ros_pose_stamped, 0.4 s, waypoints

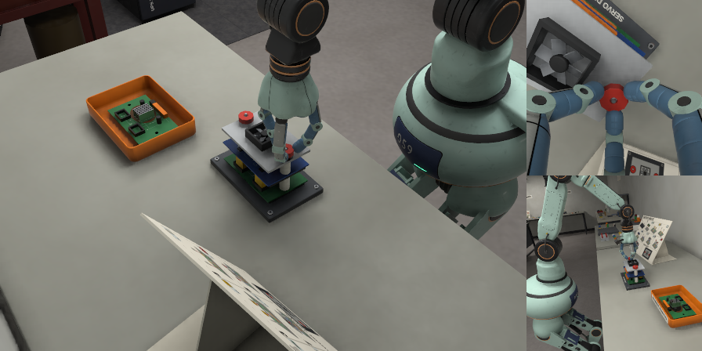R 390 43 119, 1 -1 -100, -25 97 -1, 22, tips 0 -19 146, 16 9 146, -16 10 146. Base. Camera 751 629 732, -34 -63 -70, -88 48 0
pose: {position: {x: 0.3900, y: 0.0429, z: 0.1189}, orientation: {x: -0.127, y: 0.992, z: -0.003, w: 0.003}}
gripper: {position: 0.0221}
thumb: {thumb_x: 0.0000, thumb_y: -0.0194, thumb_z: 0.1458}
index: {index_x: 0.0162, index_y: 0.0092, index_z: 0.1461}
middle: {middle_x: -0.0164, middle_y: 0.0097, middle_z: 0.1458}
base: {forward: 0.0000, left: 0.0000, turn_left: 0.000}

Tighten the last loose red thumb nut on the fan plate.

pose: {position: {x: 0.3901, y: 0.0430, z: 0.1199}, orientation: {x: 0.303, y: 0.953, z: 0.000, w: 0.003}}
gripper: {position: 0.0072}
thumb: {thumb_x: 0.0000, thumb_y: -0.0105, thumb_z: 0.1421}
index: {index_x: 0.0049, index_y: 0.0032, index_z: 0.1403}
middle: {middle_x: -0.0059, middle_y: 0.0032, middle_z: 0.1401}
